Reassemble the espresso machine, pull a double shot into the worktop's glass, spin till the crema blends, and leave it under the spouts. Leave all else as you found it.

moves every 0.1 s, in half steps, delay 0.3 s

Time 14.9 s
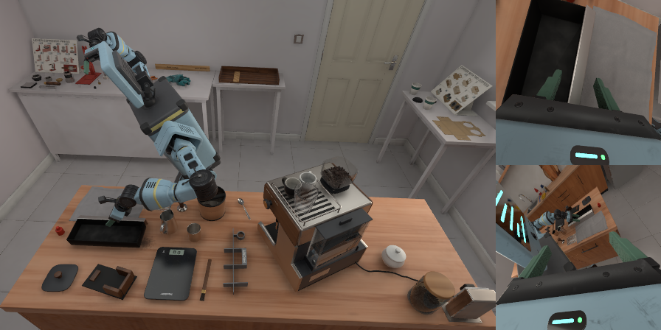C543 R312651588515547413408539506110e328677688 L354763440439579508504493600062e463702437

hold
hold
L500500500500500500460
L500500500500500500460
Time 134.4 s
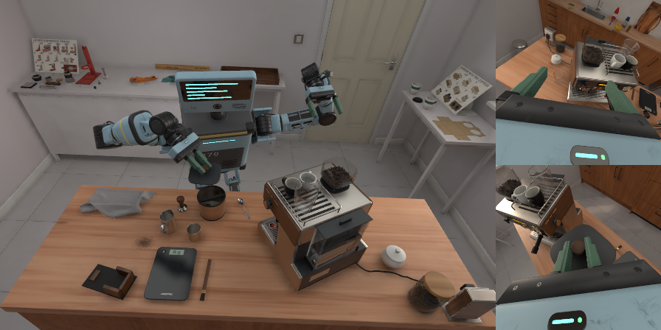C543 R472666423571558459450500413024e367669469 L589653494527547416405500469110e611692564

R531480513499490498500
R513490507
hold
R500500500500500500500
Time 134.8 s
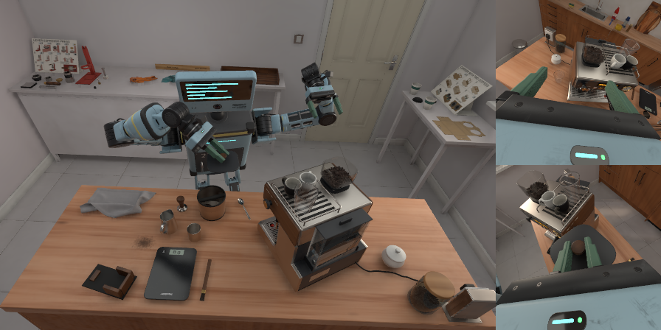C543 R486657428576558470463500407024e381664466 L590653494527547416405500469110e611692563

hold
hold
B501503503
B503509508
B506516513
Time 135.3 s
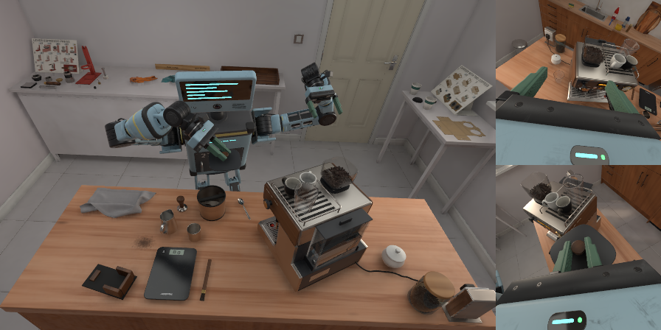C543 R487656428577557471464500407024e383663465 L589653494527547416405500469110e611692563

B509521518
B511526522
B512530526
B512533528
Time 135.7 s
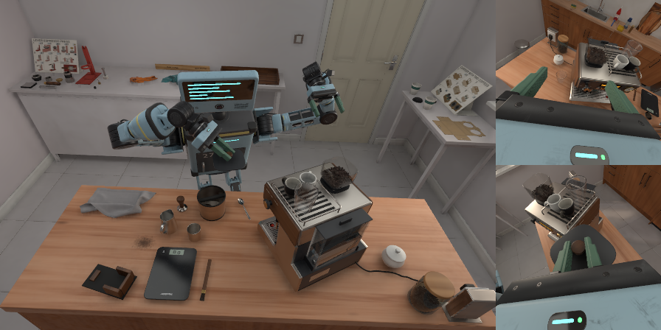C543 R493656428578557472466500406024e388663463 L594652496529547417406500467110e614692566

R501498502 B513535530
B514535531
B513534530
B512532528
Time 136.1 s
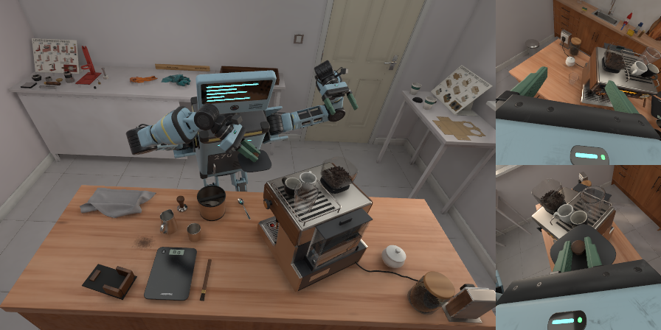C543 R517657429579557479474500404024e409663456 L612653504535547419408500460110e627692576

B511530526
B510526523
B509521518
B506515513
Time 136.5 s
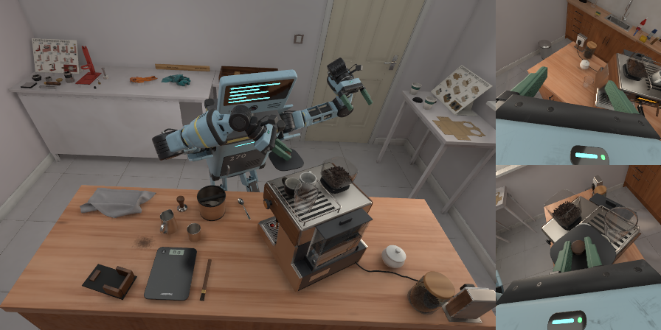C543 R545657432581557486482500402024e435663449 L633653515542547423412500452110e640692588

B503509508
hold
hold
hold
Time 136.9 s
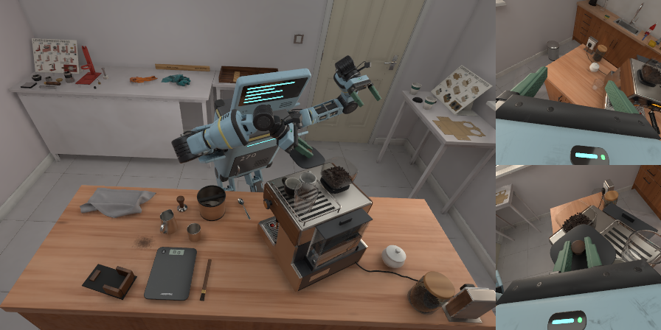C543 R562657436581557490488500401024e451663446 L646653524547547425415500447110e648692597

hold
hold
hold
hold
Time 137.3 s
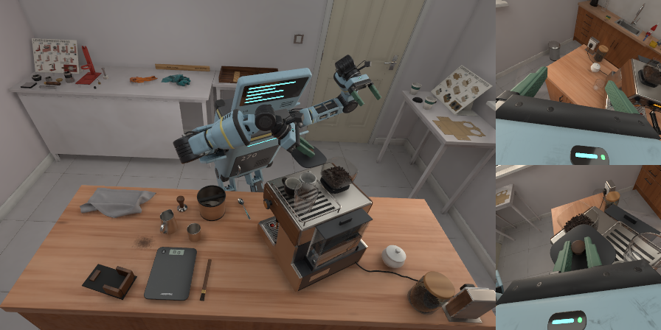C543 R563656436582557491489500401024e452663446 L645653525547547425415500447110e649692598

hold
hold
hold
R513502500
R529504499501500502500
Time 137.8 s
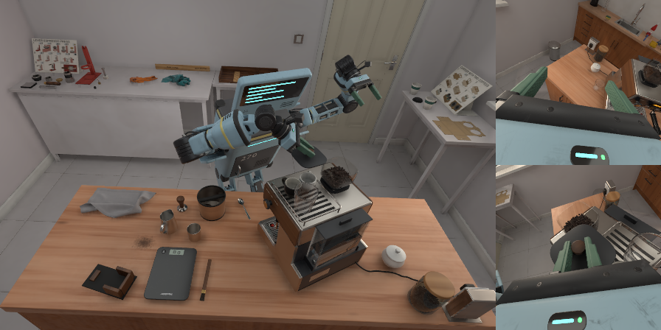C543 R563656436582557491489500401024e452663446 L646653525547547425415500447110e649692598

R554506495503498505500
R578508494503498505500
R594512495503498505500
R594512495503500505500
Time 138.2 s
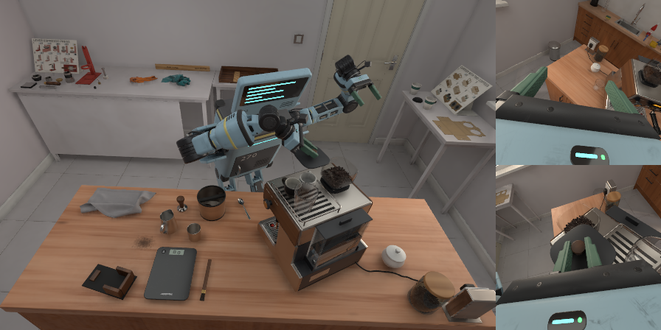C543 R567657436581558491489501401024e455663446 L646653525547547425415500447110e649692598

R575516493503500505500
R553520493
R530520493500500500500
R517518494
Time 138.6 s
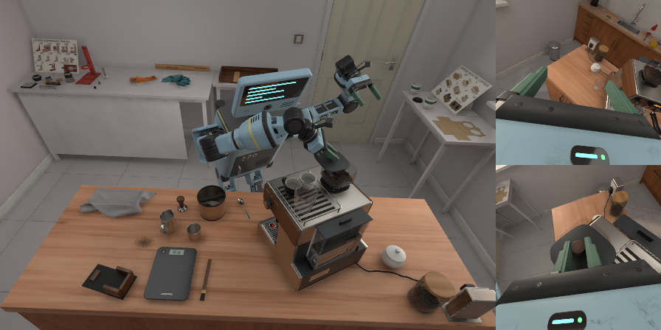C543 R587660434578562494490503400024e475662448 L646653525547547425416500446110e649692598

R511512495
R512504496
R512504496
R513504495
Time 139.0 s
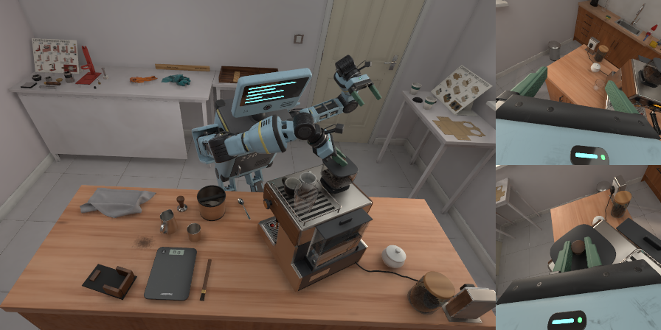C543 R593663433578563495490503401024e484664450 L646653525547547425415500447110e649692598

hold
hold
hold
R508510498499500498500
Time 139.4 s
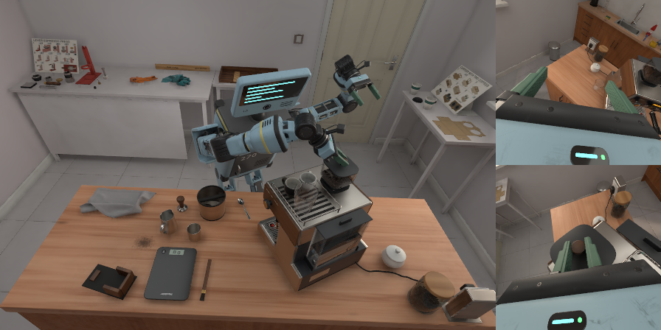C543 R594663432577563495491503400025e486664450 L645653525547547425415500447110e649692598

R502514499498498496500
R497514499497498495500
R498510501495498491500
R499508503495500491500
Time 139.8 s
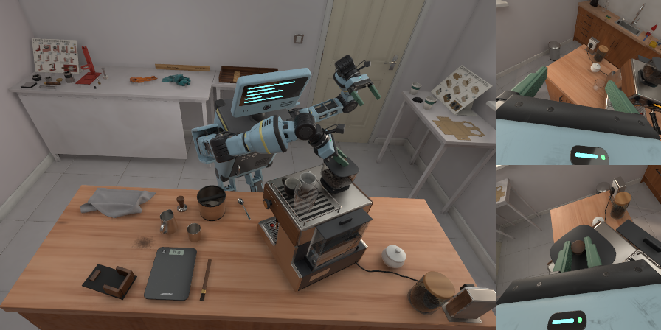C543 R594663432578562494491502400024e485664450 L645653525547547425415500447110e649692598

hold
hold
R503508501
R501506502
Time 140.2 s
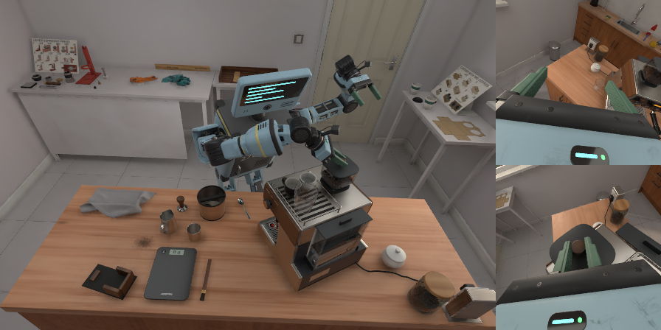C543 R593664432583556493491501400025e480666447 L646653525547547425415500447110e649692598

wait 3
R500500500500500500500
R500500500498498501500
R500502500497498504500
R500506500496498505500
hold
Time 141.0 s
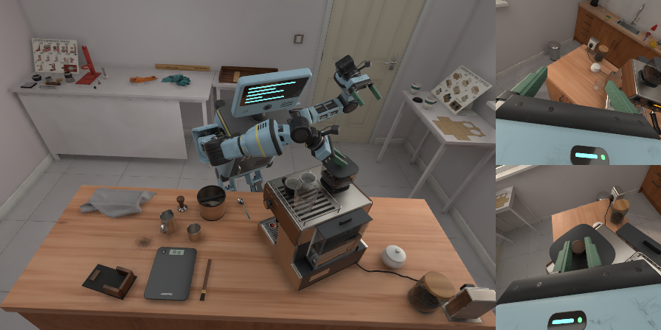C543 R593664433582556493491501400025e480666447 L646653525547547425415500447110e649692598

hold
hold
R501508497
R502510495
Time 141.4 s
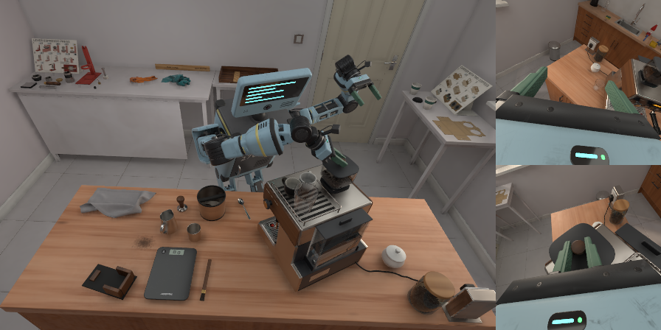C543 R593664433582557493492499400025e480666447 L646653525547547425415500447110e649692598

R501512493497500504500
hold
hold
R500506496
hold
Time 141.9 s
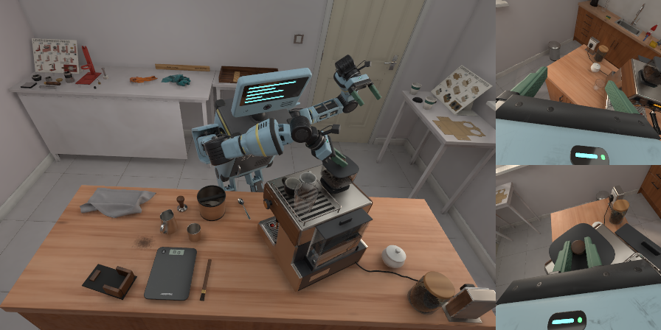C543 R593664432581558492492498400025e480666447 L646653525547547425415500447110e649692598

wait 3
R501500497
R500500496
R498500496502502499500
hold
R499502498502502499500
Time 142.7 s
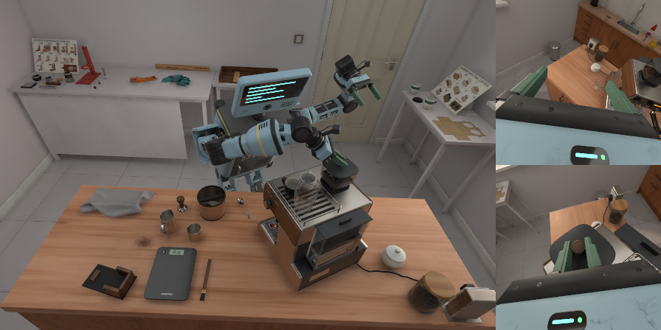C543 R593664432581558492492497400025e481666447 L646653525547547425415500447110e649692598

hold
hold
R498504496500500500500
R499506494
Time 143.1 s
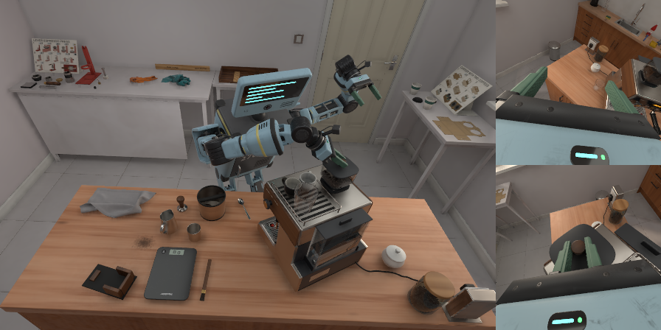C543 R593664432581558492492498400025e480666447 L646653525547547425415500447110e649692598

R500506491502500499500
R500508491
R501510493500500500500
hold
R500506491
